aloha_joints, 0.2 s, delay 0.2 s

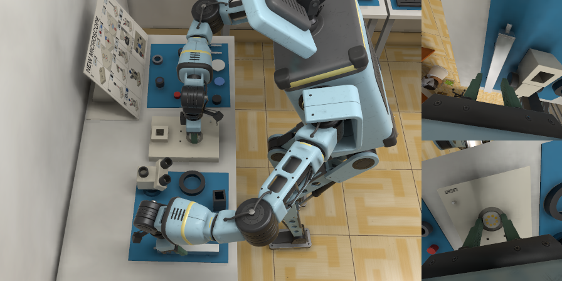R joints 101 5 -98 90 -105 80 -93, 427 54 49, -1 1 -100, 0 100 1, 40. L joints 104 59 -98 77 -85 95 16, 450 465 67, -42 1 -91, -1 -100 0, 42. Torso joints 410. Base. Camera 370 1084 1585, 0 -55 -84, -100 -1 1
[1.817, 1.038, -1.706, 1.337, -1.484, 1.652, 0.282, 0.38, 1.766, 0.081, -1.707, 1.563, -1.826, 1.405, -1.626, 0.37, 0.410, 0.000, 0.000, 0.000]

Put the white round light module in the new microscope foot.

[1.817, 1.038, -1.706, 1.337, -1.484, 1.652, 0.282, 0.38, 1.771, 0.085, -1.703, 1.568, -1.822, 1.408, -1.626, 0.44, 0.410, 0.000, 0.000, 0.000]
